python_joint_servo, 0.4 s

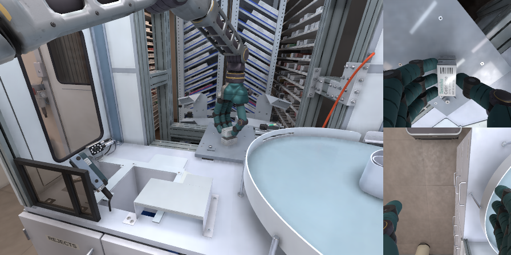R joints -21 41 16 88 -30 67 -40, 640 127 299, 0 0 -100, 0 100 0, 202, tips 0 -119 232, 37 116 235, 0 116 235, -37 116 235. L joints 65 44 -3 53 -7 64 71, 363 995 103, -1 0 -100, 70 -71 0, 35, tips 0 32 231, 37 -31 234, 0 -31 234, -37 -31 234. Torso joints 67. Camera 382 153 449, -23 89 -38, 97 25 0
right.servo_j([-0.365, 0.716, 0.282, 1.543, -0.515, 1.166, -0.703])
right.gripper.move(0.202)
right.move_thumb(0.000, -0.119, 0.232)
right.move_index(0.037, 0.116, 0.235)
right.move_middle(0.000, 0.116, 0.235)
right.move_ring(-0.037, 0.116, 0.235)
left.servo_j([1.127, 0.774, -0.047, 0.927, -0.120, 1.124, 1.233])
left.gripper.move(0.035)
left.move_thumb(0.000, 0.032, 0.231)
left.move_index(0.037, -0.031, 0.234)
left.move_middle(0.000, -0.031, 0.234)
left.move_ring(-0.037, -0.031, 0.234)
torso.move(0.067)

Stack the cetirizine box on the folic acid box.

left.servo_j([1.127, 0.784, -0.048, 0.926, -0.119, 1.114, 1.233])
left.gripper.move(0.020)
left.move_thumb(0.000, 0.022, 0.228)
left.move_index(0.037, -0.026, 0.232)
left.move_middle(0.000, -0.026, 0.233)
left.move_ring(-0.037, -0.026, 0.232)
